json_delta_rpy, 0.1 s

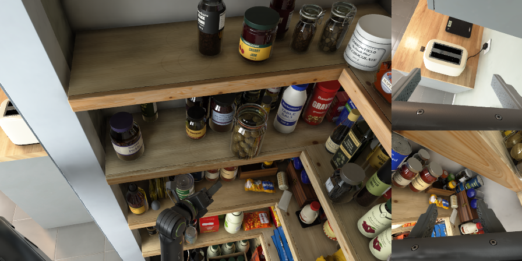R 595 -235 1234, 92 -5 -39, 30 -55 78, 60. L 381 549 1512, 45 47 -76, 80 -59 11, 110. Camera 191 -458 2130, 50 35 -79, 58 -82 0

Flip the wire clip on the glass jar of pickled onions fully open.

{"right": {"position": {"x": -4.0, "y": -0.9, "z": 23.9}, "rotation": {"roll": -3.8, "pitch": -0.6, "yaw": -2.3}}}
